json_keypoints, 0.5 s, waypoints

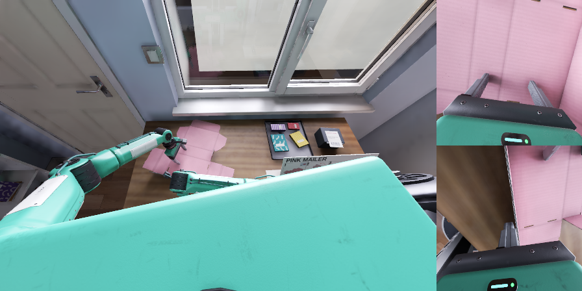R 356 81 61, 17 -8 -98, 87 -45 19, 0. L 568 119 17, -13 -25 -96, -88 47 0, 90. Base. Head -12 60. Camera 114 -13 865, 49 -10 -87, -21 -98 0
{"right": {"points": [335.7, 90.8, 179.2, 347.3, 85.2, 59.5, 364.8, 76.1, 63.3]}, "left": {"points": [583.6, 149.1, 132.0, 519.4, 145.4, 16.8, 616.1, 93.5, 16.8]}, "base": [0.0, 0.0, 0.000], "head": [-0.210, 1.049]}

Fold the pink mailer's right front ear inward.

{"right": {"points": [268.4, 17.1, 142.0, 287.3, 7.3, 23.5, 304.5, -1.6, 28.7]}, "left": {"points": [579.9, 149.7, 114.5, 515.5, 147.2, -0.7, 612.0, 94.4, -0.9]}, "base": [0.0, -0.1, 0.000]}
